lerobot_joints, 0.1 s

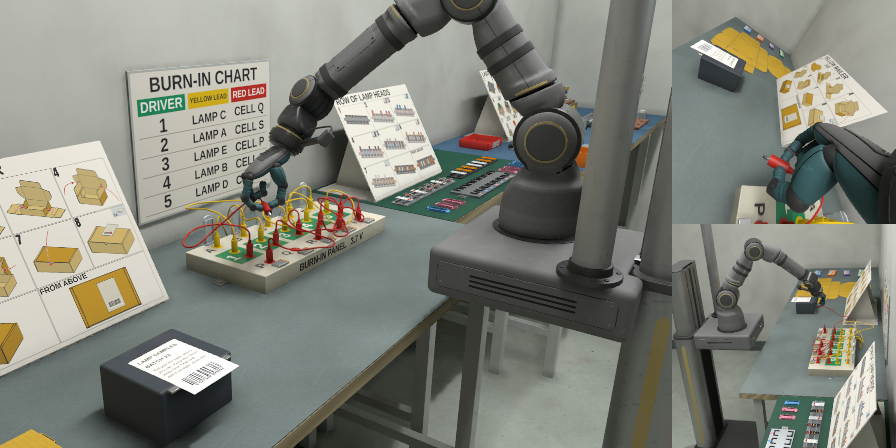R joints -9 27 10 104 46 33 -74, 470 228 154, -12 5 -99, 53 85 -2, 2, tips 15 28 90, 15 48 91, 6 37 53. Torso joints 582. Base. Camera -213 1069 499, 51 -80 -32, -84 -54 2
{"j1.pos": -9.0, "j2.pos": 27.3, "j3.pos": 9.9, "j4.pos": 104.3, "j5.pos": 46.0, "j6.pos": 32.8, "j7.pos": -74.4, "grip.pos": 2, "thumb_x.pos": 15.3, "thumb_y.pos": 28.1, "thumb_z.pos": 89.6, "index_x.pos": 15.4, "index_y.pos": 47.5, "index_z.pos": 91.2, "middle_x.pos": 5.6, "middle_y.pos": 37.5, "middle_z.pos": 52.7, "t1.pos": 581.6, "forward.pos": 0.0, "left.pos": 0.0, "turn_left.pos": 0.0}

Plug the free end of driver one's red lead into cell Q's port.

{"j1.pos": -9.4, "j2.pos": 21.4, "j3.pos": 9.4, "j4.pos": 112.5, "j5.pos": 46.1, "j6.pos": 20.1, "j7.pos": -76.9, "grip.pos": 0, "thumb_x.pos": 16.8, "thumb_y.pos": 40.2, "thumb_z.pos": 82.9, "index_x.pos": 18.1, "index_y.pos": 35.7, "index_z.pos": 84.4, "middle_x.pos": 5.6, "middle_y.pos": 37.5, "middle_z.pos": 52.6, "t1.pos": 581.6, "forward.pos": 0.2, "left.pos": 0.0, "turn_left.pos": 0.0}
